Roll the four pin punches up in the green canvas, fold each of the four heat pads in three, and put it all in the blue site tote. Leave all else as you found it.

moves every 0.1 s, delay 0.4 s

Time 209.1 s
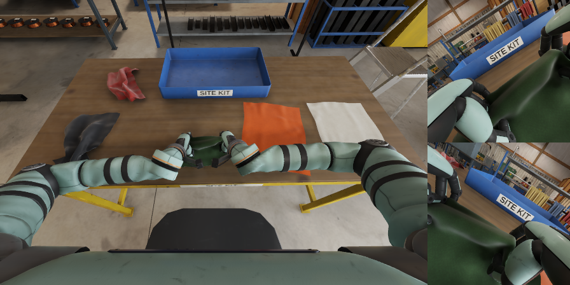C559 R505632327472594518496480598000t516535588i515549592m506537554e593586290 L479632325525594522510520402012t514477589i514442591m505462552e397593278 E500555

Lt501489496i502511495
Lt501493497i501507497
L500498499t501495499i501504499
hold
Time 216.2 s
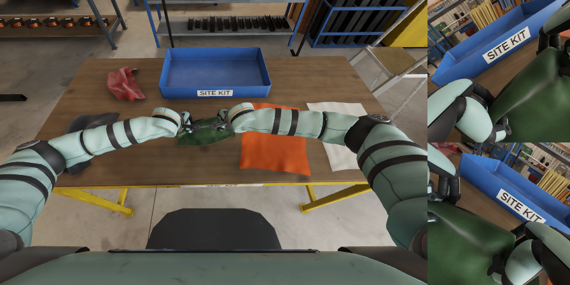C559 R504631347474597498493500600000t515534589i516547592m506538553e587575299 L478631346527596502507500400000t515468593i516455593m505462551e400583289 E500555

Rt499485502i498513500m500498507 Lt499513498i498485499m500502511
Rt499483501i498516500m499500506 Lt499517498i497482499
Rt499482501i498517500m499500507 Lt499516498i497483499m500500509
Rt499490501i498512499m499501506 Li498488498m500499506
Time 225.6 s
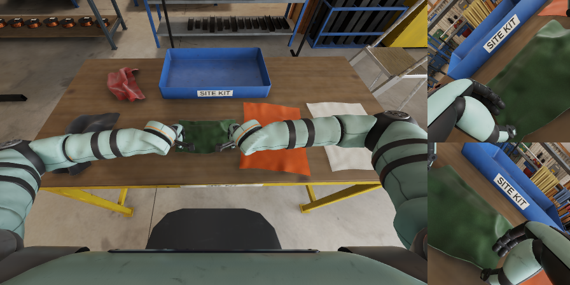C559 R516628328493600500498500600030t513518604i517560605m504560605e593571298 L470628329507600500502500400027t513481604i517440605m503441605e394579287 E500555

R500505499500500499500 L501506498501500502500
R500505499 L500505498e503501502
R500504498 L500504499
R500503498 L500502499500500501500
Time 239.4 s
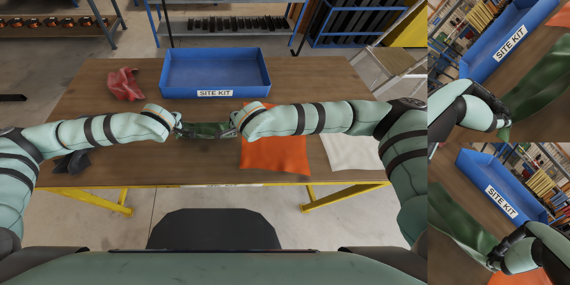C559 R515614330494600500498500600000t514535604i518542605m506540604e593564300 L470616332504600501502501400000t513467605i518456606m504463604e395574291 E500555

R500492500 L500492500
R500493500 L500494499
R500495499 L500495499
R500497499 L500496499
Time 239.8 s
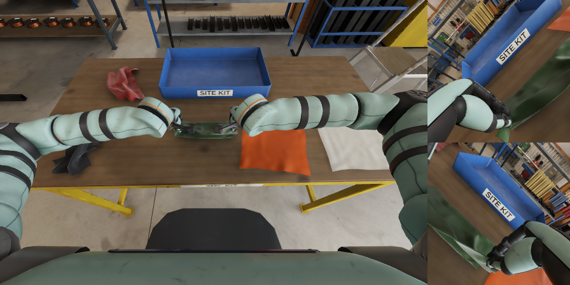C559 R515610331494600500498500600000t514535604i518542605m506540605e593560301 L470612332504600501502501400000t513467605i518456606m504463604e395571292 E500555

hold
hold
hold
hold
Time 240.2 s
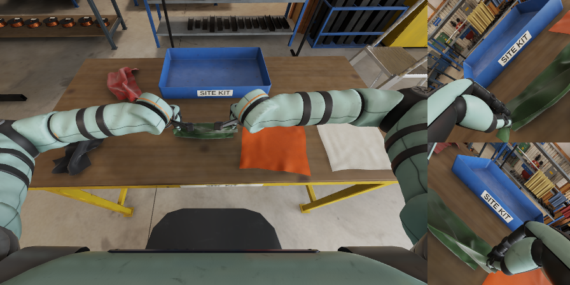C559 R515607331494600500498500600000t514535604i518542605m506540605e593558302 L470609333504600501502501400000t513467605i518456606m504463604e395570293 E500555

hold
hold
hold
hold
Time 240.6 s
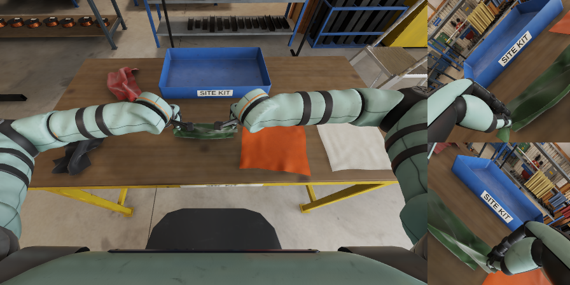C559 R515607332494600500498500600000t514536604i518542605m506540605e593558302 L470609333504600501502501400000t513467605i518456606m504463604e395570293 E500555

hold
hold
hold
hold
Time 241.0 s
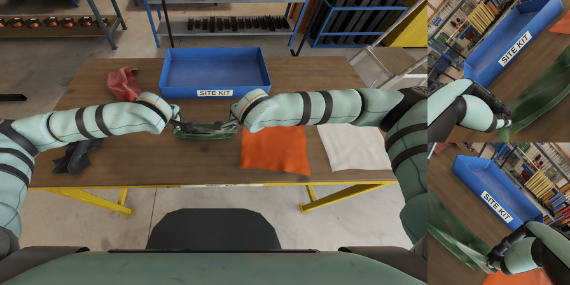C559 R515607331494600500498500600000t514536604i518542605m506540604e593558302 L470609333504600501502501400000t513467605i518456606m504463604e395570293 E500555

hold
hold
hold
hold
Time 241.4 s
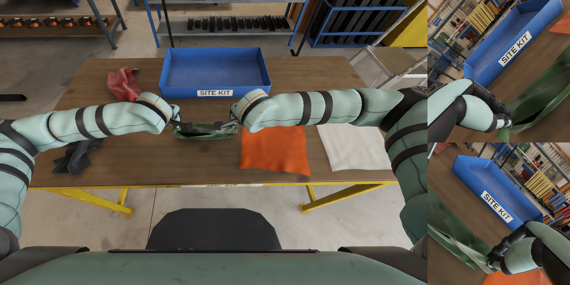C559 R515607331494600500498500600000t514536604i518542605m506540604e593558302 L470609333504600501502501400000t513467605i518456606m504463604e395570293 E500555

hold
hold
hold
hold
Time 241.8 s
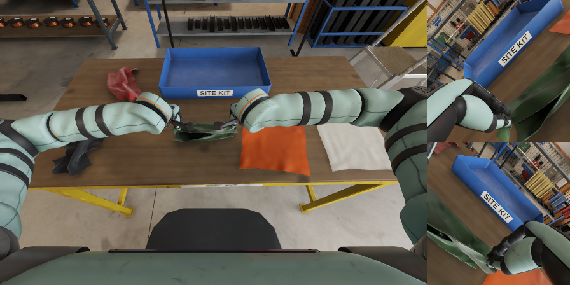C559 R515607331494600500498500600000t514536604i518542605m506540604e593558302 L470609333504600501502501400000t513467605i518456606m504463604e395570293 E500555

hold
hold
hold
hold
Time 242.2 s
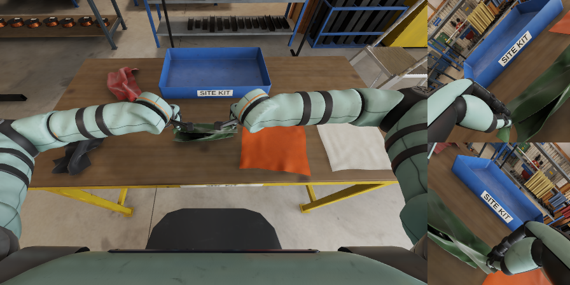C559 R515607331494600500498500600000t514536604i518542605m506540604e593558302 L470609333504600501502501400000t513467605i518456606m504463604e395570293 E500555

hold
hold
hold
hold
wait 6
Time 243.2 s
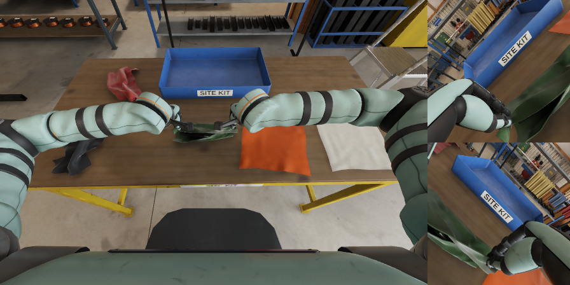C559 R515607331494600500498500600000t514536604i518542605m506539604e593558302 L470609333504600501502501400000t513467605i518456606m504463604e395570293 E500555

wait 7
R500494506 L501494504
R500490514 L500490511
R500488521 L500488517
R500487525500501500500 L500487522501500500500
R499489528 L500488524
R499492528 L499492524
R499496528 L499496526
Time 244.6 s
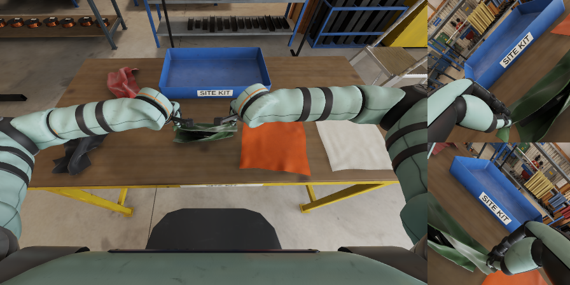C559 R515605335494600500498500600000t514536604i518542606m506539604e593557302 L470607335504600501502501400000t513467605i518456606m504463604e396568294 E500555

R499500529 L499500527
R499504530 L500504527
R499507529 L500506528
R500509528 L500508527
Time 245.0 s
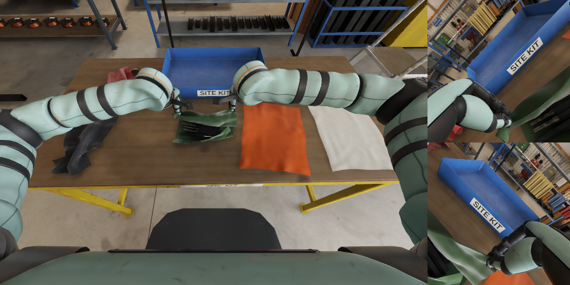C559 R515601347494600499499501600000t514536604i518542606m506539604e590555304 L469603346503600501502501400000t513467605i518456606m504463604e398566296 E500555

R500511526 L499510525
R499514523 L499513523
R499518520 L499516520e513504505
R500522519 L499520518
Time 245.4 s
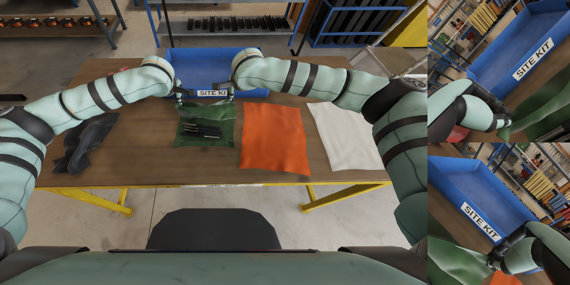C559 R514603361494600499498501600000t514536604i518542606m506539604e586557306 L469605359503600501502501400000t513467605i518456606m504463604e402567299 E500555

R500525517 L500523517
R499527513 L500525514
R499527510 L500525511
R500525506 L500523507
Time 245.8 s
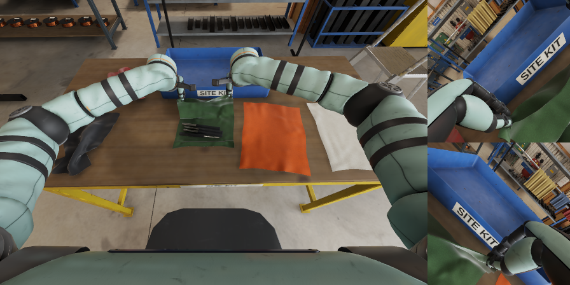C559 R514610372494600499499501600000t514536604i518542606m506540604e579561307 L469612370503600501502501400000t513467605i518456606m504463604e407569301 E500555

R500521503 L500519504
R500516501 L500514502
R500511500 L501510501
R500505499 L501505500
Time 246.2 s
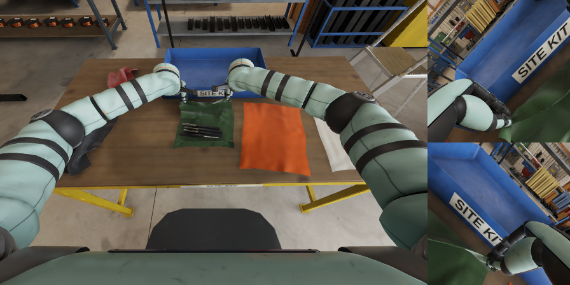C559 R514622379494600499498501600000t514536604i518542606m506540604e573567307 L469623377503600501502501400000t513467605i518456606m504463604e413573301 E500555

hold
hold
hold
hold
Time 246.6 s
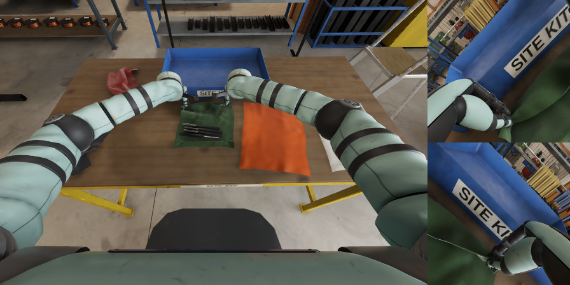C559 R514630381494600500499500600000t514536604i518542606m506540604e570571306 L469630379504600502502502400000t513467605i518456606m504463604e416576301 E500555

hold
Rt503529484i498480489 L500498499t503466482i497520489
R500497500t501518491i499489495m498498498 Lt502478490i498511494m500500498
Rt499499498i500505499m498510500 L500497500t500499497i499494500m500487501
R500497500t499485500i500514500m498514501 L500496501t499513499i499486500m500483501
R500496500t499482501i498516500m499517501 Lt499516499i500484499m500479501
R500496500t499482501i498515499m499515501 L500497500t499516500
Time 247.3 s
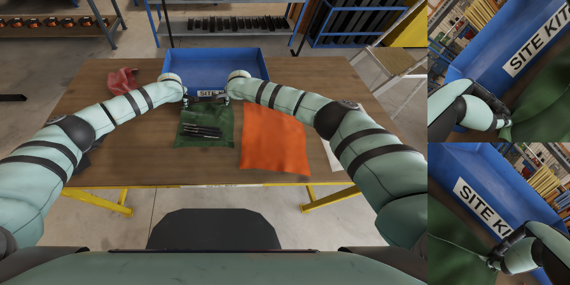C559 R514631381494600500499500600000t514536604i518542606m506540604e569571306 L469631379504600502502502400000t513467605i518456606m504463604e416577301 E500555

R501497500500499501500t500492500i499506499m499508500 L500497500t500508500i500495499m500493500
R500497500t500499500i499501500m500503500 L500497500499500500500t500502500i500499500
R501497500500500500500 Lt500500501
R501497501i500499501m500503501 L501498500
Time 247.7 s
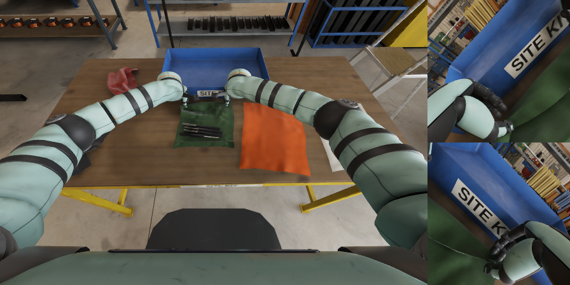C559 R514630381494600500498500600019t513523604i518556606m504554605e569571306 L469630380503600502502502400020t513477604i517443605m503444605e416576301 E500555

hold
L500498499
Rm500503501
Rm500504501
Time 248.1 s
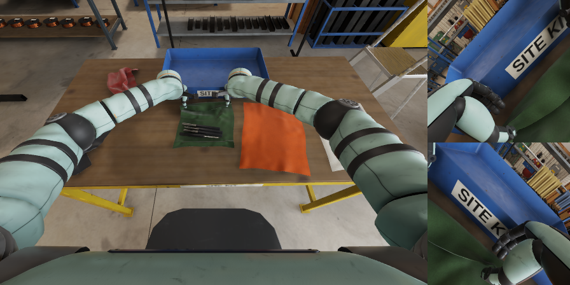C559 R514630382493600500498500600026t513520604i517559605m504557605e569571306 L469630380504600501502501400028t512481604i517440605m503440605e417576302 E500555

R500497499 L500497499t500503499i500497500m500497500
R500488499 L500488499t500505499i500495500m500495500
R501479499m500503500e503488505 L500479499t500505500
R501478497 L499479497
R501481493m500502499 L498484494501499501500m500498500
R501487481m500499500 L496490487500498500500
